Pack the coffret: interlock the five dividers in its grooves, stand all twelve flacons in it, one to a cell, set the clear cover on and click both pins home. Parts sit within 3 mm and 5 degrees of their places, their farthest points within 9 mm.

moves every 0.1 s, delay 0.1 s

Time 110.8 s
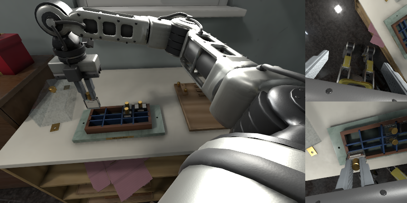C542 R448571334500600500600500510015e519528345 L425515269500600500570500572110e412474199 E454542

R500502500
hold
hold
R500504500
R500510500
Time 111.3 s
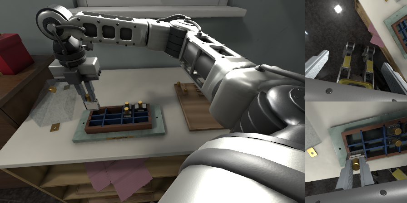C542 R448572334500600500599500510015e519529345 L425515269500600500570500572110e412474199 E454542

R500517500
R500521500
R500521500
R500518500
R500515500
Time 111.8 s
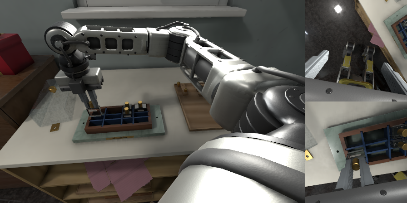C542 R448582334500600500599500510015e519533345 L425515269500600500570500572110e412474199 E454542

R500513500
R500512500
R500512500
R500511500
R500508500
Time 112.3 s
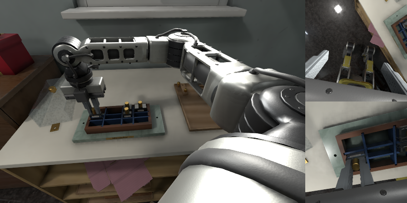C542 R448589334500600500599500510015e520537345 L425515269500600500570500572110e412474199 E454542

R500504500
hold
hold
R500501500500500500514
hold
hold
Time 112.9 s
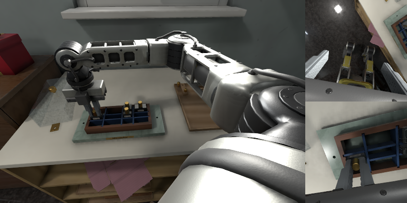C542 R448590334500600500599500510029e520537345 L425515269500600500570500572110e412474199 E454542

hold
R500496500
R500489500
R503481501
R507474502
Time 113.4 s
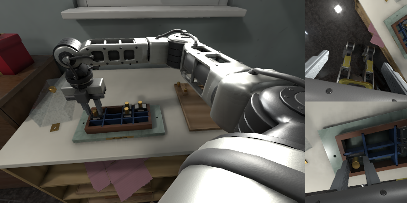C542 R449586334500600500599500510029e520535345 L425515269500600500570500572110e412474199 E454542

R520472505500503500505
R537476510500507500500
R552484514500511500500
R561491516499516500500
R564496517499519499500
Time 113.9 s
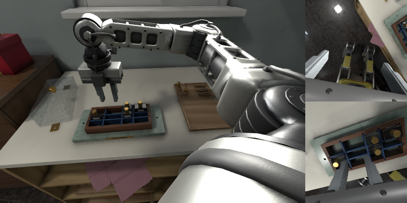C542 R473575341499600500600501490034e541532347 L425515269500600500570500572110e412474199 E454542

R565500517500520499500
R565501517500519499500
R566501517500519500500
R565501518499520500500
R565501517499520499500
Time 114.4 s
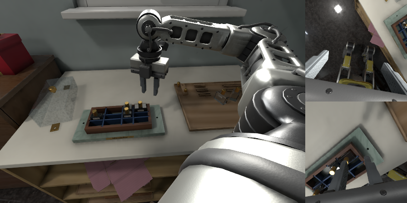C542 R504575349499600500591501459034e575531336 L425515269500600500570500572110e412474199 E454542

R565501517500519499500
R565501517500519499500
R565500518500520500500e538498462
R565500518500520500500e532501462
R565501517500519499500e525501465
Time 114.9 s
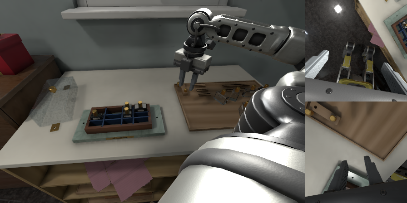C542 R543576359499600500568501427034e597530315 L425515269500600500570500572110e412474199 E454542

R566502517500519499500e519500470
R563502517500519499500
R558503515500518500500
R550506513500513499500
R540508511501507499500
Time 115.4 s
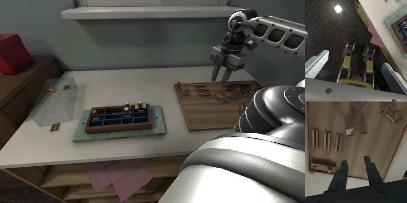C542 R571578366499600499544500410034e604530303 L425515269500600500570500572110e412474199 E454542

R527509508
R515509504e502503496
R506507502
R502503501500500500500
hold
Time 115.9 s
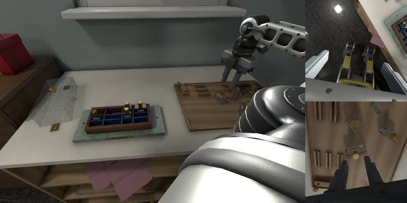C542 R579581368500600500543500409034e605530301 L425515269500600500570500572110e412474199 E454542

hold
R499507500500499500500
R498514500500498500500
R498520501
R499522501
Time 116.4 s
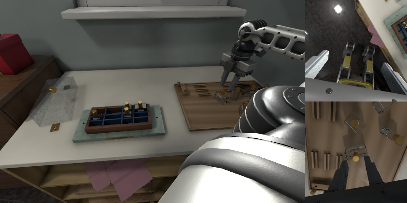C542 R579588368500600500544500410034e605530301 L425515269500600500570500572110e412474199 E454542

R500519500
R500514500
R500508500
hold
hold
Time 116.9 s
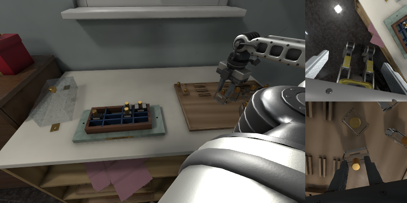C542 R579593368500600500544500410034e605530302 L425515269500600500570500572110e412474199 E454542

R500500500500500500466
hold
hold
hold
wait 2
R500493500
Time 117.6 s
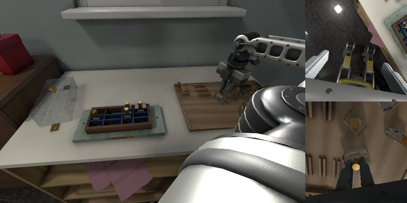C542 R579593368500600500544500410015e605530302 L425515269500600500570500572110e412474199 E454542

R498486499e501504499
R490477496
R479471493500499500500
R462472487500492500500
R448477482500485500500
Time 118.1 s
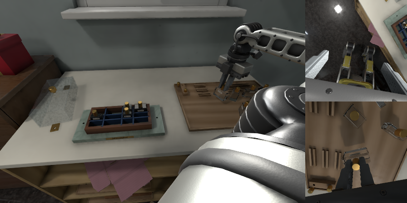C542 R572583366500600500546500411015e605530302 L425515269500600500570500572110e412474199 E454542

R441483480500481500500
R439488479499480500500e487502525
R438490478499479500500e483505530
R437491478500479501500
R437491478500479501500
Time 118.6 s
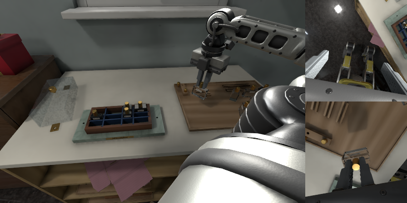C542 R541575355501600500574500433015e597531315 L425515269500600500570500572110e412474199 E454542

R438492478500479500500
R438491478500479500500
R437491479499479501500
R437491479499479501500
R438492478500479500500e441496532
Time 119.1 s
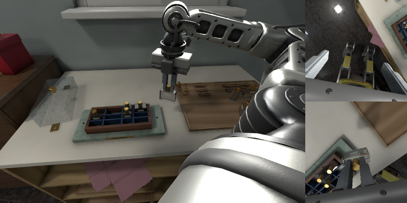C542 R504570343500600500595500470015e574531337 L425515269500600500570500572110e412474199 E454542

R438492478500479500500e437494527
R438492479500479501500e435493520
R442495480500480501500
R448499481500483501500
R458505485500490501500
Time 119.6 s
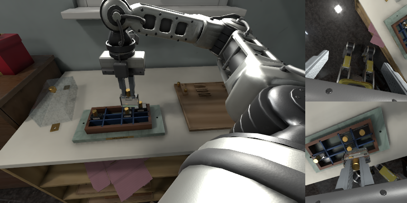C542 R475567333500600500600500504015e541528346 L425515269500600500570500572110e412474199 E454542

R468510489500496500500
R482511494
R492509497
R498505499
R500502500
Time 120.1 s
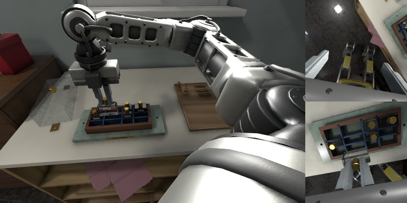C542 R463572329500600500600500510015e532530347 L425515269500600500570500572110e412474199 E454542

hold
hold
R500504500
R500510500
R501517500
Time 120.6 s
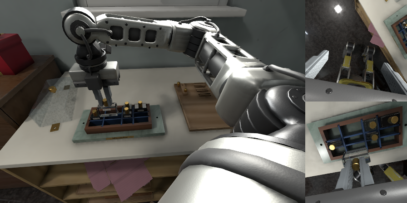C542 R463573329500600500600500510015e532531347 L425515269500600500570500572110e412474199 E454542

R501520500
R500520501
R500518500
R500515500
R500513500
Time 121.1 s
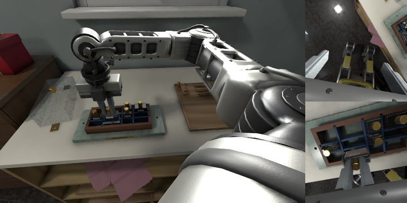C542 R464583329500600500600500510015e533535347 L425515269500600500570500572110e412474199 E454542

R500512500
R500512500
R500510500
R500507500
R500504500
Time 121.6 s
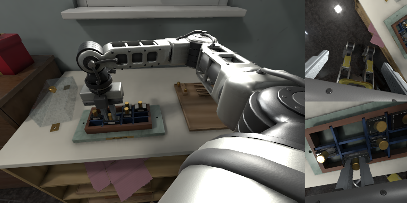C542 R463590329500600500600500510015e533538346 L425515269500600500570500572110e412474199 E454542

hold
hold
R500501500500500500513
hold
hold
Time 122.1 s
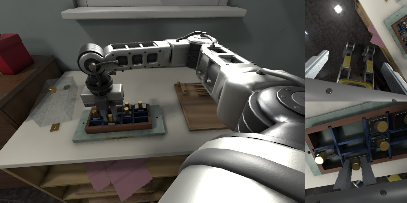C542 R464590329500600500600500510028e533538346 L425515269500600500570500572110e412474199 E454542

hold
R500496500
R500490500
R502482500
R507474501
R520472503500498500506
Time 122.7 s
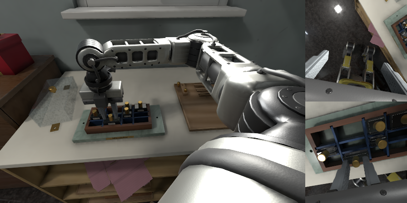C542 R464585329500600500600500510028e534535347 L425515269500600500570500572110e412474199 E454542

R537476506500495500500
R552484508500490500500
R560491509500485500500
R564496510500483500500
R566499510500482499500
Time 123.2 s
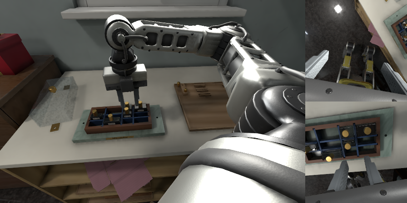C542 R488575332499600500596501527034e563532342 L425515269500600500570500572110e412474199 E454542

R566501510500482499500
R566502510500482499500
R566501511500482499500
R566500511500481499500e552497445 Le500500499
R566501510500481500500e544501442
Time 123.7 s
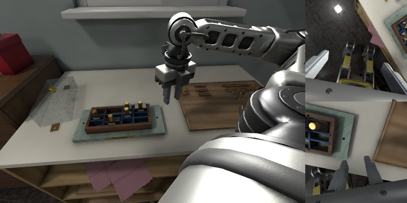C542 R527576338500600500580500559034e595530318 L425515269500600500570500572110e412474199 E454542

R566501510500482500500
R566501510500482499500
R566501510500481499500
R566501510500481499500e513504458
R566501511500481499500e509506465
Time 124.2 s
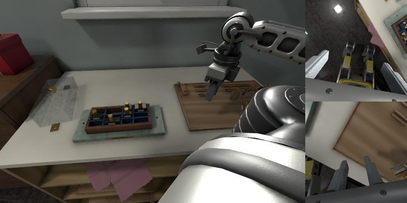C542 R558576343499600500559501581034e609531289 L425515269500600500570500572110e412474199 E454542

R563502510500482499500
R559503509501484499500
R550505508501487499500
R539508507e502502492
R527509505500497499500e501503497
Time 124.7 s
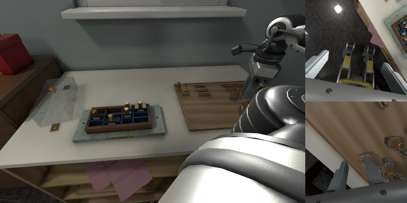C542 R589578347500600500535500594034e611531279 L425515269500600500570500572110e412474199 E454542

R515509503e501502498
R506507501e499502500
hold
hold
hold
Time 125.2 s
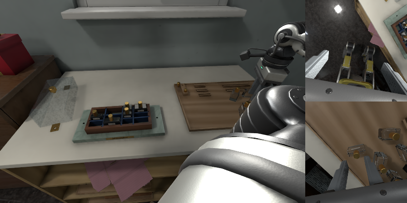C542 R595582348500600500534500594034e611533278 L425515269500600500570500572110e412474199 E454542

hold
R500506501
R500514501
R500520501
R500522500
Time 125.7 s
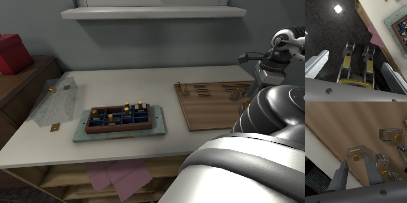C542 R595587349500600500534500594034e611533278 L425515269500600500570500572110e412474199 E454542

R500519500
R500514500
R500507500
R500503500
hold
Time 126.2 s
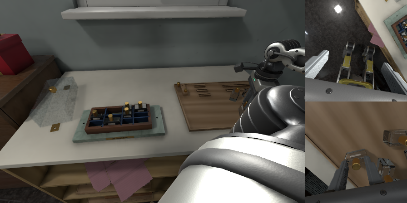C542 R595593349500600500534500594034e611534278 L425515269500600500570500572110e412474199 E454542

hold
R500500500500500500466
hold
hold
hold
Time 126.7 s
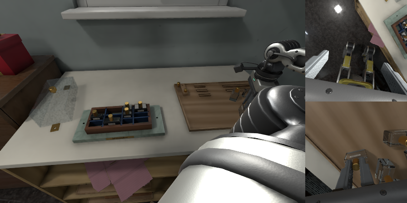C542 R595593349500600500534500594015e611534278 L425515269500600500570500572110e412474199 E454542

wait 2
R500494500e500504499
R498486500e500502500
R490477499
R478471498500501500500
R461471496500508500500
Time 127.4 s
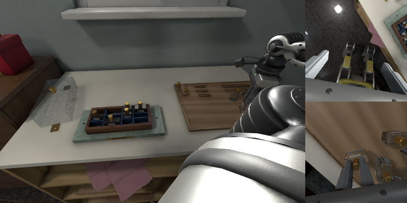C542 R590585348500600500535500594015e611533279 L425515269500600500570500572110e412474199 E454542

R447476495500515501500e498497518
R439482494500520501500e496499526
R436487493499522501500e494499533
R435489493499523500500e489495539
R435490493500523500500e485497545
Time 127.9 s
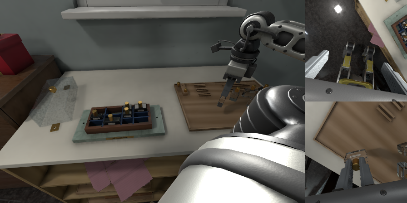C542 R555574345501600500568500574015e608531294 L425515269500600500570500572110e412474199 E454542

R435490493500523501500
R435491493500524501500
R435491493500524501500
R435490494500523501500
R435490494500523501500
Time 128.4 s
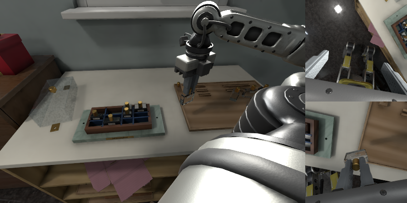C542 R520569341500600500592500540015e592530322 L425515269500600500570500572110e412474199 E454542

R436491494500523500500
R440495493500522500500
R445499494500519501500e448499529
R456504495500512501500e458499519
R467508497e470501511
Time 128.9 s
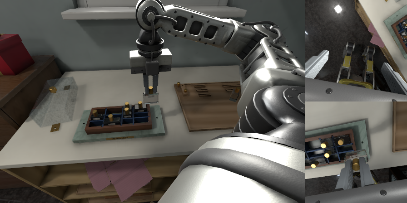C542 R494569339500600500599500511015e564531342 L425516269500600500570500572110e412474199 E454542

R481511498e484504506
R492509500e494503502
R499506500e500501500
R500502500
hold
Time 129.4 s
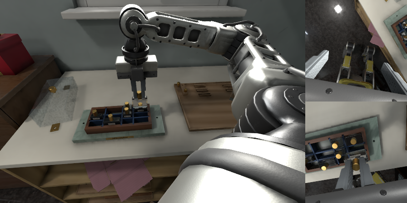C542 R489572338500600500600500510015e559531343 L425515269500600500570500572110e412474199 E454542

hold
R500504500
R500510500
R500517500500501500500
R500521500
R500521500
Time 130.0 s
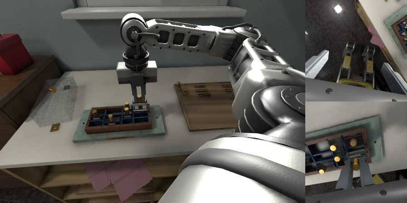C542 R489580338500600500600500509015e560533343 L425515269500600500570500572110e412474199 E454542

R500518500
R500515500
R500513499
R500512500
R500512500
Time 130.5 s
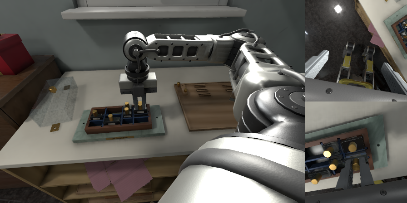C542 R489587338500600500600500509015e561536343 L425515269500600500570500572110e412474199 E454542

R500510500
R500507500
R500504500
hold
R500501500
hold
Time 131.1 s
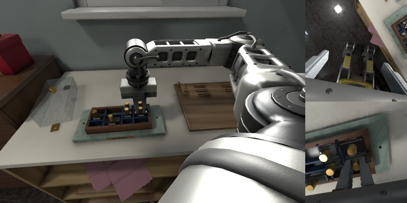C542 R489590338500600500600500509015e561537343 L425515269500600500570500572110e412474199 E454542

R500501500500500500513
hold
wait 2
R500499500
R500494500
R501487500
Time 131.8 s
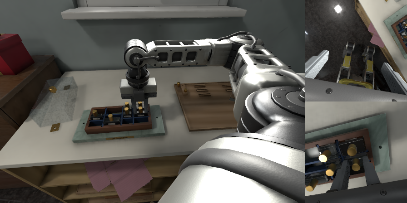C542 R489590338500600500600500509028e561537342 L425515269500600500570500572110e412474199 E454542

R504478501
R510473503500500500506
R524474508500497500500
R540479513500494500500
R552487517500489500500
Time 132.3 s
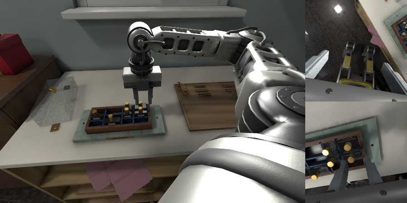C542 R496578341500600500599500512034e571533339 L425515269500600500570500572110e412474199 E454542

R558493519500484500500
R561498520500482499500
R561500520500481499500
R561501520500481499500e536496462
R561501520500481500500e530501463
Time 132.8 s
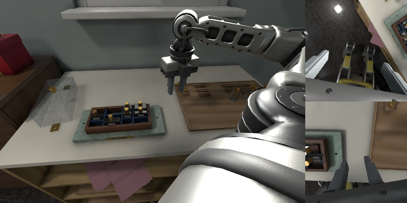C542 R527576351500600500591500540034e595529319 L425515269500600500570500572110e412474199 E454542

R561501521500482500500
R562501520500482499500
R562501520500481499500
R561500520501481499500
R561501520501481499500e507501485
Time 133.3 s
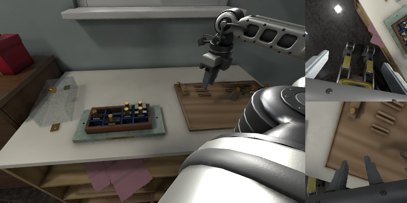C542 R564576362500600500571500571034e604528303 L425515269500600500570500572110e412474199 E454542

R560502520500481499500
R556503518500483500500
R550504517500485500500
R540507514500490499500
R529509511
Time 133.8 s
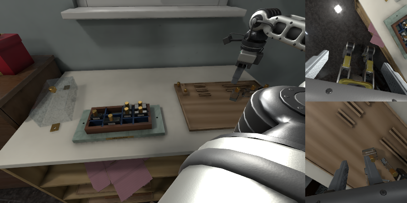C542 R590577371499600499550501587034e605528301 L425515269500600500570500572110e412474199 E454542

R517509507e499505503
R508508503e500506500
R503505501e500502500
hold
hold
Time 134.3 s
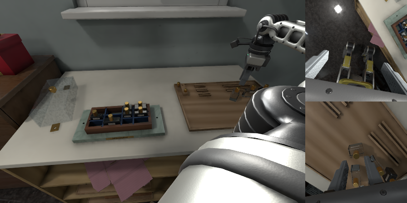C542 R597581373500600500548500588034e605529302 L425515269500600500570500572110e412474199 E454542

hold
R499507500500499500500
R499514500
R499520500500499500500
R500523500
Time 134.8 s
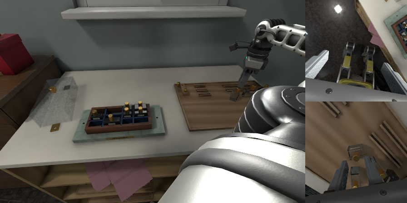C542 R597587373500600500547500588034e605530302 L425515269500600500570500572110e412474199 E454542

R500520500
R500513500
R500507500
R500503500
hold
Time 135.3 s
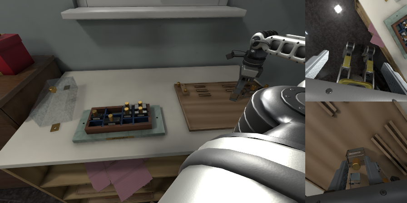C542 R597593373500600500547500588034e605530302 L425515269500600500570500572110e412474199 E454542

hold
R500500500500500500466
hold
hold
hold
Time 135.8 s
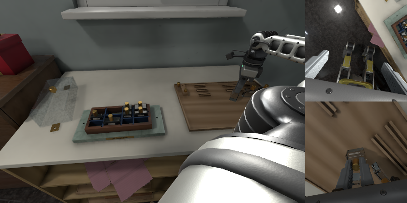C542 R597593373500600500547500588015e605530302 L425515269500600500570500572110e412474199 E454542

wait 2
R500494500
R498486500
R489476498
R477471495500501500500e501499497
R461473491500505500500e500501500
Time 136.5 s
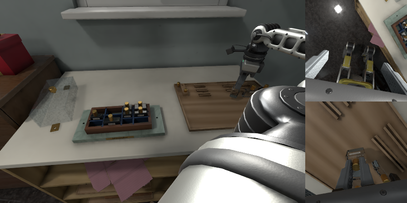C542 R592584372500600500548500588015e605529301 L425515269500600500570500572110e412474199 E454542

R446479489500509501500e498502505
R437485487500512501500
R435489486500513500500
R435492486500514500500
R434493486499514501500
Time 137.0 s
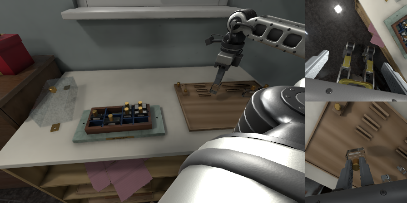C542 R560576365501600501565499576015e602529307 L425515269500600500570500572110e412474199 E454542

R434494486499514501500
R434493486500514501500
R435493486500514500500
R435493486500514500500
R435493486500514501500
